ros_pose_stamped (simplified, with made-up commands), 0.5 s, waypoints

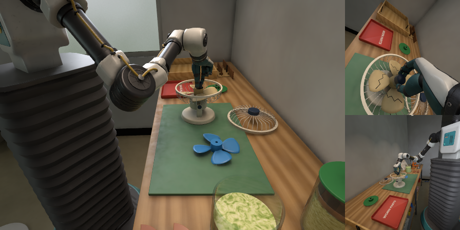R 441 -359 179, 0 -1 -100, 95 30 0, 24, tips 15 27 124, 25 66 126, 7 66 125, -10 41 57, -21 41 52. Base. Camera -259 -802 490, 66 57 -49, 63 -77 -5
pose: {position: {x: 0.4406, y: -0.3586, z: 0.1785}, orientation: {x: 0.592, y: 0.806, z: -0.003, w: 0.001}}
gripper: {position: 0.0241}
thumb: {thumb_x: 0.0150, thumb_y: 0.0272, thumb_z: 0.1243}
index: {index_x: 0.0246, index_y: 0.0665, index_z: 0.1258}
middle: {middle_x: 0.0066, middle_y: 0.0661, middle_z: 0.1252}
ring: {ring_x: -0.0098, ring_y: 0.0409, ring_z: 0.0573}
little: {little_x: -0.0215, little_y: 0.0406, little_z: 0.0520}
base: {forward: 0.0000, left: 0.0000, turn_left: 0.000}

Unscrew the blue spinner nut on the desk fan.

pose: {position: {x: 0.4403, y: -0.3583, z: 0.1789}, orientation: {x: 0.192, y: 0.981, z: -0.002, w: -0.002}}
gripper: {position: 0.0089}
thumb: {thumb_x: 0.0160, thumb_y: 0.0413, thumb_z: 0.1207}
index: {index_x: 0.0226, index_y: 0.0555, index_z: 0.1228}
middle: {middle_x: 0.0056, middle_y: 0.0581, middle_z: 0.1222}
ring: {ring_x: -0.0098, ring_y: 0.0427, ring_z: 0.0555}
little: {little_x: -0.0215, little_y: 0.0417, little_z: 0.0510}
base: {forward: 0.0000, left: 0.0001, turn_left: 0.000}
